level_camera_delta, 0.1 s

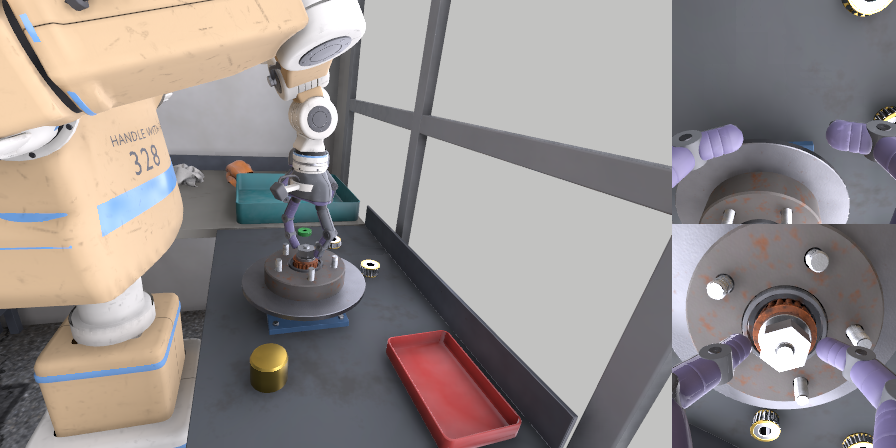R -34 289 581, 0 100 0, -78 0 63, 42, tips 0 -29 146, 0 29 147. L -49 277 772, 0 100 0, 96 0 27, 48, tips 0 33 131, 0 -32 131. Base. Camera 427, 3 38 92, 100 -8 0

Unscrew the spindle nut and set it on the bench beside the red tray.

R501500500500561500501t500500500i500501500 L500500500500500500499t500500500i500500500 B500500500
